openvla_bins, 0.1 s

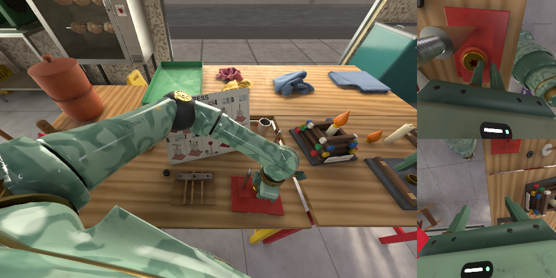R 407 91 284, 0 65 76, -11 -75 65, 79. L 187 193 551, 0 65 76, -25 74 -63, 15. Base. Head 24 49. Camera 629, 0 -65 -76

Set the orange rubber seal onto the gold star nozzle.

128 128 128 128 128 128 183 128 125 123 128 128 128 50 128 128 128 128 128
